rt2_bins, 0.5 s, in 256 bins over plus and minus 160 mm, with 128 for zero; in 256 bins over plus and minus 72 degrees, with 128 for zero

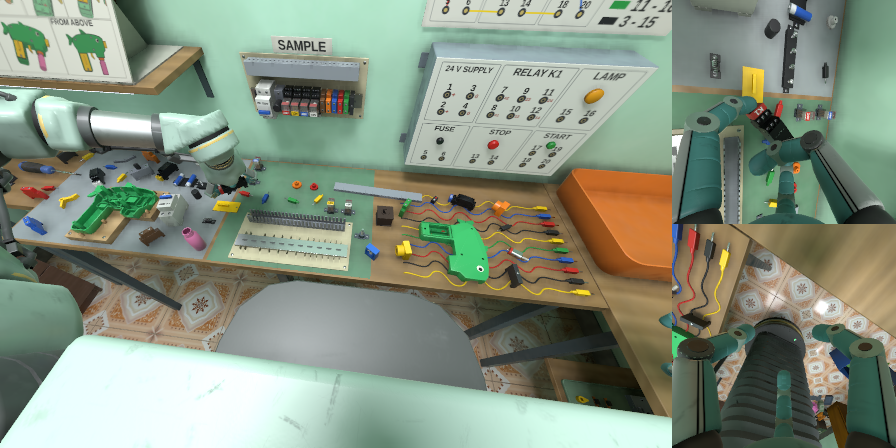R 199 -501 159, 0 0 -100, -100 0 0, 73, tips 0 -45 147, 38 22 147, -38 22 147. L 514 342 107, 42 34 -85, 65 54 53, 62, tips 0 -27 104, 41 -19 147, -41 -19 147. Base. Head 7 55. Camera 95 8 546, 57 7 -82, 12 -99 0

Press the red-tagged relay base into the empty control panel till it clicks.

0 128 127 128 128 128 128 123 128 128 128 128 128 128 128 128 128 68 66 125 141 125 185 170 128 128 128 128 128 128 128 128 128 128 128 128 128 128
